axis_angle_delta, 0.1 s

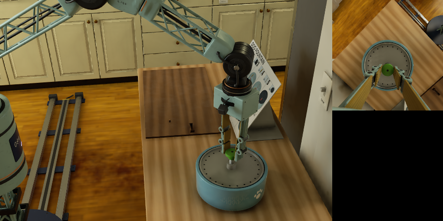R 951 -345 176, 0 0 -100, -59 81 0, 43. Base. Camera 649 -1434 1079, 6 83 -55, 99 -10 -3

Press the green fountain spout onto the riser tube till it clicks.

position: 0.0 0.0 0.4; rotation: -0.79 -0.53 0.32 0.1; gripper: 3.4
base: 0.0 0.0 0.0
